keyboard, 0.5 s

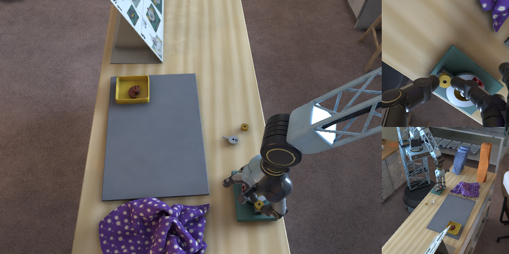R 193 881 426, 0 100 0, -61 0 79, 17, tips 0 -22 176, 30 95 176, 0 19 177, -30 96 176. Camera 952, 1 80 60, 100 -2 0

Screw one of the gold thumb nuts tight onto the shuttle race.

> s1 e8 x1 thumb 0 -9 3 middle 0 13 4
